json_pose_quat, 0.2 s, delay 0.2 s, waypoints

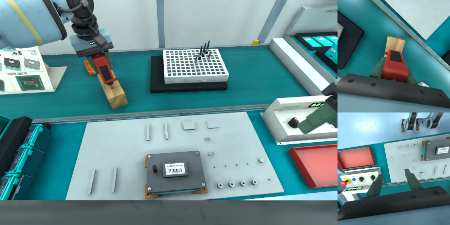R 345 -294 277, 1 0 -100, -17 98 -1, 59. L 647 241 173, -1 0 -100, -49 87 0, 42. Base. Head 0 54. Camera 199 0 517, 58 0 -81, 0 -100 0
{"right": {"position": [0.345, -0.294, 0.277], "rotation": [0.003, -0.087, 0.996, -0.003], "gripper": 0.059}, "left": {"position": [0.647, 0.241, 0.173], "rotation": [0.004, 0.255, -0.967, 0.001], "gripper": 0.042}, "base": [0.000, 0.000, 0.000], "head": [0.001, 0.948]}

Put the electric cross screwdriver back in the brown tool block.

{"right": {"position": [0.346, -0.294, 0.277], "rotation": [0.006, -0.088, 0.996, -0.003]}, "left": {"position": [0.647, 0.239, 0.173], "rotation": [0.004, 0.254, -0.967, 0.002], "gripper": 0.074}}
